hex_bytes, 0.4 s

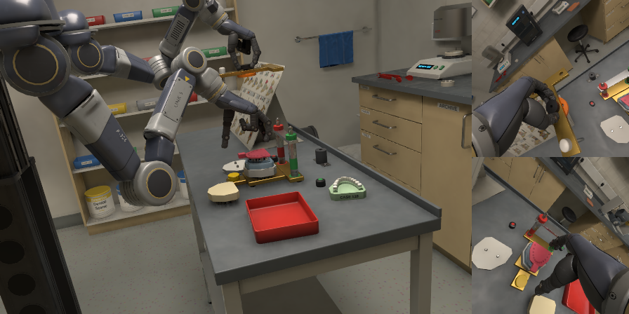R -12 269 955, -1 100 -1, 98 1 19, 94, tips 15 -7 124, 24 101 125, 6 101 125, -10 41 64, -22 39 59. L 16 100 1177, 0 100 0, -98 0 -19, 24, tips 14 -26 124, 24 -64 125, 6 -64 125, -10 -43 56, -22 -42 51. Base. Camera 393, -4 31 95, 99 13 0

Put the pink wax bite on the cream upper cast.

8968B08298008008000638008008008008008008008008008007F48178008008007FB8047FF800800800E8D800800800800800800800800800800800800800800800800800800
